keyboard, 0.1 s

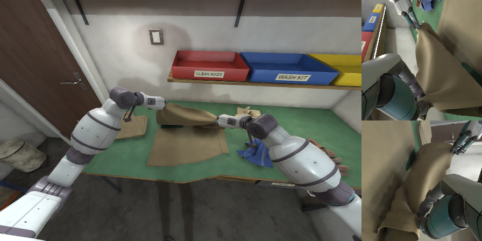R 261 522 519, 18 61 77, -97 -2 24, 0, tips 24 60 151, 29 79 153, 7 54 151. L -126 456 583, 3 64 77, -100 1 3, 0, tips 22 -51 151, 25 -70 155, 6 -64 153. Base. Head 6 46. Camera 1469, 0 71 70, 100 0 0

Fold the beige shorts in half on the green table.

B -9 0 0.0
